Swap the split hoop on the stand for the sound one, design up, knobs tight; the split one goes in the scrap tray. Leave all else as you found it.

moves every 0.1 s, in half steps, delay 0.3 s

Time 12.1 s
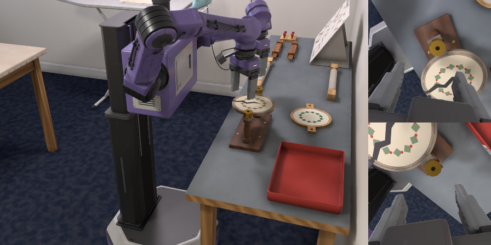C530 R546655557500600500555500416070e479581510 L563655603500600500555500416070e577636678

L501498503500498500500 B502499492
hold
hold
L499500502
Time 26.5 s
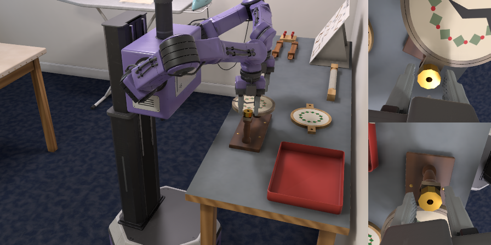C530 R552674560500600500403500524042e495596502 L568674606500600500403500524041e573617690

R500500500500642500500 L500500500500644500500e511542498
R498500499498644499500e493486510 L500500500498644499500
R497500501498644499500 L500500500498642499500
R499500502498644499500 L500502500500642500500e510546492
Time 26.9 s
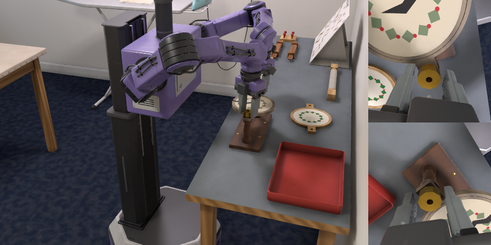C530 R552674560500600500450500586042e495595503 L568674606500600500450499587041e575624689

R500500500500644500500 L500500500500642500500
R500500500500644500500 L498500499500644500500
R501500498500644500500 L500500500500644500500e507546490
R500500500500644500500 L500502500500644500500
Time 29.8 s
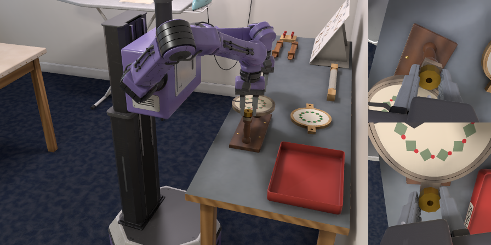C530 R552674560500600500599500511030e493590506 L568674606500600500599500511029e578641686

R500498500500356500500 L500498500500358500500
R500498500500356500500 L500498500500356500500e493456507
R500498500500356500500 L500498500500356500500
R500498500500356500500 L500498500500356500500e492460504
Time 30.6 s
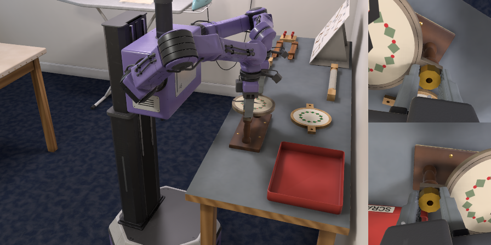C530 R552674559500600500485500599030e495595503 L568674606500600500485500599029e576626689

R499496502500356500500 L500498500500358500500
R499496502500356500500 L500498500500358500500e486458503
R499496502500356500500 L500498500500356500500
R499496502500356500500 L500498500500356500500e486462500
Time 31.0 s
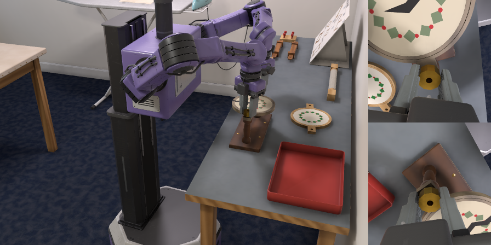C530 R552674559500600500418500557030e495596502 L568674606500600500418500557029e574619689

R499496502500356500500 L500498500500356500500
R499496502500356500500 L500498500500356500500e482458498
R499496502500358500500 L499496502500356500500
R499496502500358500500 L499496502500356500500e479456495
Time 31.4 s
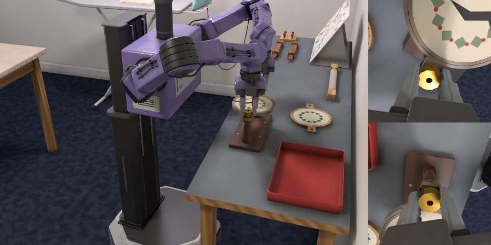C530 R552674559500600500402500480030e495598501 L568674606500600500402500480029e571612689

R499496502500356500500 L499496502500358500500
R499496502500364500500 L499496502500364500500e477456492
R499496502500400500500 L500496500500402500500
L500496500500444500500
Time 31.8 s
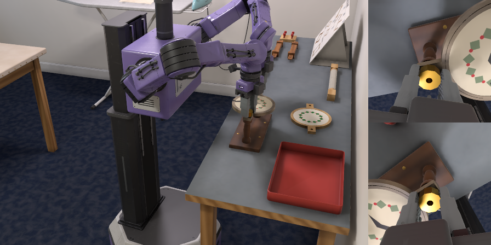C530 R552674559500600500446500416030e496599500 L568674606500600500447500415029e568605689

R499496502500480500500
hold
hold
hold
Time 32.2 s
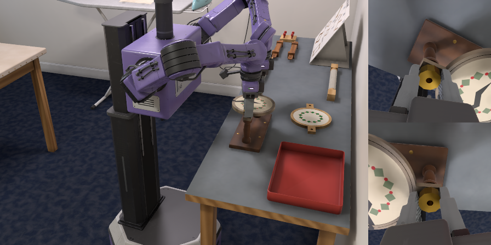C530 R552674559500600500496500400030e496599500 L568674606500600500497500400029e566600688

R499496502500500500512 L500496500500500500512
hold
hold
hold
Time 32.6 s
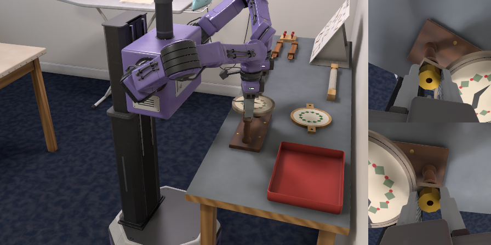C530 R552674560500600500497500400042e496599500 L568674606500600500498500400038e566600688

R501500498500526500500 L500502500500526500500
R500500500500570500500e498492503 L499502502500570500500e514528507
R500500500500612500500 L499502502500614500500
R500500500500638500500 L499500502500638500500e525550510
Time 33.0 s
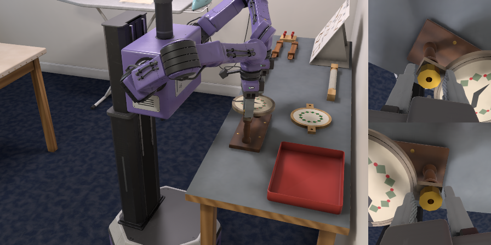C530 R552673560500600500495500400042e496599500 L568673606500600500496500400041e566600688

R500502500500646500500 L500500500500646500500
R500500500500648500500 L498500499500648500500e524552504
R498500499500648500500 L498500499500648500500
R500500500500648500500 L500500500500648500500
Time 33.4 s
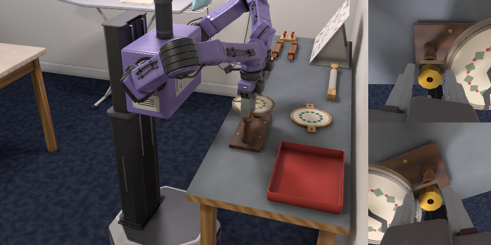C530 R552673560500600500434500425042e496598501 L568673606500600500434500425041e569607689

R500500500500650500500 L502500501500648500500e518546502
R500500500500650500500 L500502500500650500500
R500500500500650500500e496488507 L500502500500648500500e517550500
R500500500500648500500 L500502500500648500500
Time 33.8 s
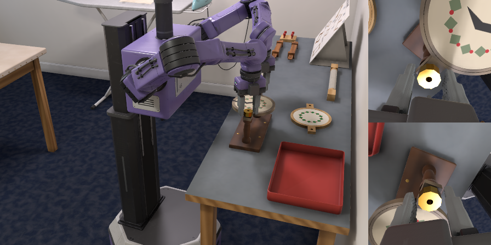C530 R552673560500600500400500499042e495597501 L568673606500600500400500499041e572614689

R500500500500648500500 L500500500500648500500e514546497
R500500500498648499500 L500500500500650500500
R500500500500650500500 L500500500500650500500e512546493
R500502500500650500500 L500500500500648500500
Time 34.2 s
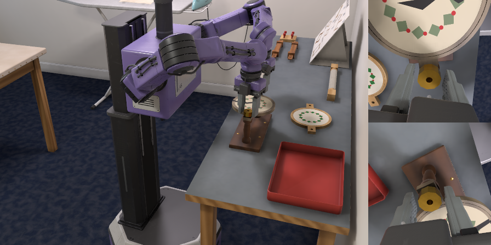C530 R552673560500600500432500574042e495595502 L568674606500600500432500574041e575622689

R500500500500648500500 L500500500500648500500e510548492
R500500500498648499500 L500500500500648500500
R498500499500648500500 L500502500500648500500
R497500501500650500500e494482515 L500502500500648500500e507548490
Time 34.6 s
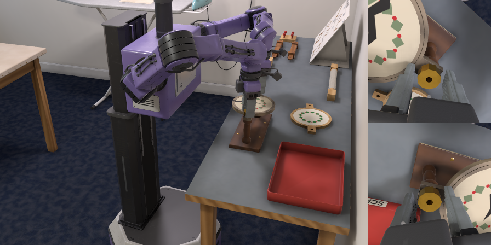C530 R552674560500600500510500600042e494594503 L568674606500600500510500600041e577629689

R500500500500650500500 L498502499500648500500
R500500500500648500500e495484514 L498500499500648500500e506556487
R500500500500648500500 L500500500500648500500
R500500500500648500500e496482517 L500500500500648500500
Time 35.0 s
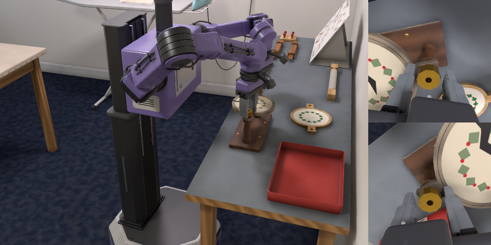C530 R552674560500600500580500559042e494591505 L568674606500600500580500559041e578637687

R500500500500624500500 L500500500500624500500
R500500500500580500500 L500500500500580500500
hold
hold
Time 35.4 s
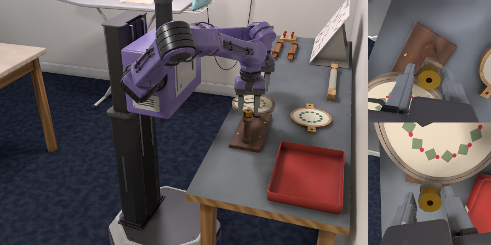C530 R552674559500600500598500482042e493589508 L568674606500600500598500482041e578645685

R498500499500502500460 L500500500500502500460
R500500500500500500460 L500500500500500500460
R500500500500500500460 L500500500500498500469
R500500500499500502490
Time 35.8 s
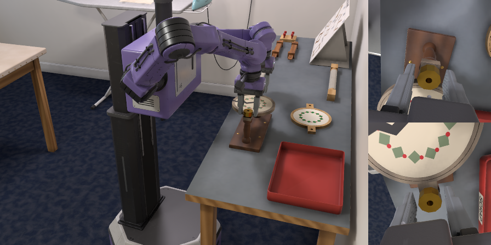C530 R552674559500600500594500466042e493588508 L568674606500600500594500466030e578646684

R500500500500474500490 L500500500500474500500
R500500500500430500490 L500500500500430500500e500480507
R500500500500388500500 L500500500500388500500
R500500500500362500500 L500500500500362500500
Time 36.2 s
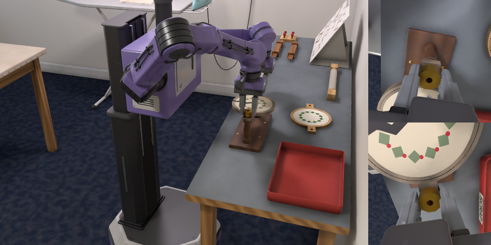C530 R552674559500600500595500468030e493588508 L568674606500600500595500468029e578646684

R500500500500354500500e505514489 L500500500500354500500e497450515
R500498500500352500500 L500500500500352500500
R500498500500352500500 L500498500500352500500e495456511
R500498500500350500500 L500498500500352500500
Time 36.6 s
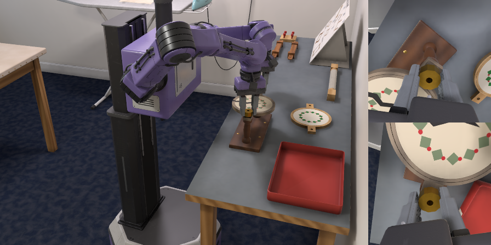C530 R552674559500600500594500535030e493591506 L568674606500600500594500535029e578639686

R500498500500350500500 L500498500500352500500
R499498502500350500500 L500498500500350500500e492454509
R499498502500350500500 L500498500500350500500
R499498502500352500500 L500498500500350500500e491460503
